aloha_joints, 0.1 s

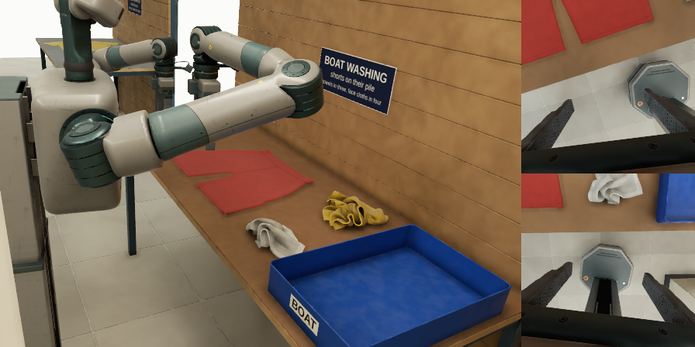R joints 108 10 -75 121 -65 96 -65, 360 34 1183, 0 0 -100, 0 -100 0, 128. L joints -42 87 64 139 106 -107 48, 323 453 1094, 0 0 -100, 0 -100 0, 128. Torso joints 741. Base. Camera 55 -1145 1611, 35 85 -40, 93 -35 8
[-0.732, 1.512, 1.124, 2.417, 1.842, -1.860, 0.839, 1.00, 1.884, 0.170, -1.302, 2.120, -1.138, 1.671, -1.126, 1.00, 0.741, 0.000, 0.000, 0.000]

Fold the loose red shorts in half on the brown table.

[-0.731, 1.513, 1.124, 2.417, 1.843, -1.860, 0.839, 1.00, 1.884, 0.170, -1.302, 2.120, -1.138, 1.672, -1.126, 1.00, 0.741, 0.021, 0.054, 0.012]
